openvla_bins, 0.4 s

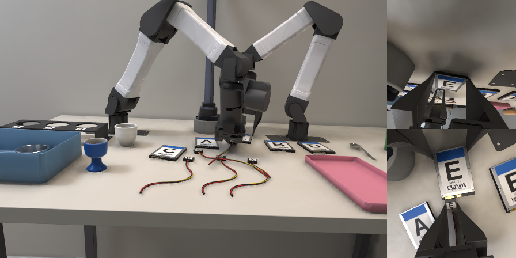R 119 32 815, 7 84 54, 96 8 -25, 23. L 166 10 920, -16 95 -27, 97 10 -24, 69. Camera 224, 4 -97 -23

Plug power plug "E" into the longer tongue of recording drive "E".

128 127 133 133 130 129 44 128 128 128 127 129 128 218
